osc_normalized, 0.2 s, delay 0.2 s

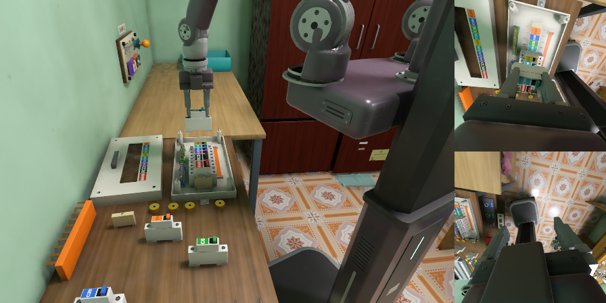R 388 -144 370, 0 0 -100, 0 -100 0, 94. L 339 355 188, -2 0 -100, -35 -94 1, 44. Base. Camera -372 630 502, 75 -40 -52, -46 -89 2

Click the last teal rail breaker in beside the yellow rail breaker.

[0.000, 0.000, 0.000, 0.000, 0.000, 0.000, -1.00, 0.023, -0.009, -0.245, 0.000, 0.000, 0.000, 0.27, 0.000, 0.000, 0.000]
